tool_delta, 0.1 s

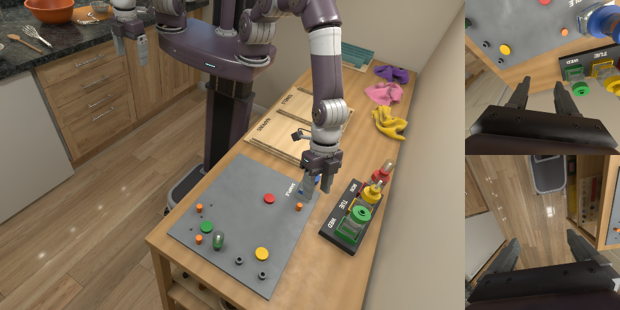R -292 444 898, 0 100 0, 85 0 -52, 94. L 287 568 471, 12 96 -25, 91 0 40, 48. Base. Camera 1641, 7 69 72, 99 -10 0

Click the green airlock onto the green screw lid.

R500500500 L513436516501500500500 B500500500
